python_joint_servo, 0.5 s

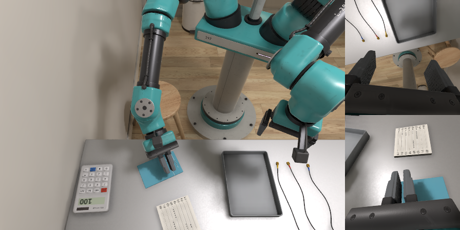R joints -5 66 59 59 28 80, 856 -29 50, 54 67 -51, 78 -62 0, 8. L joints -10 40 86 -23 59 23, 695 219 193, 0 0 -100, 0 -100 0, 94. Camera 1072 81 712, -50 -23 -84, -44 90 1
right.servo_j([-0.090, 1.154, 1.033, 1.026, 0.496, 1.397])
right.gripper.move(0.008)
left.servo_j([-0.170, 0.707, 1.497, -0.402, 1.036, 0.393])
left.gripper.move(0.094)

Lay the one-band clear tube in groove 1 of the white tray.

right.servo_j([-0.052, 1.138, 1.103, 1.112, 0.545, 1.249])
right.gripper.move(0.009)
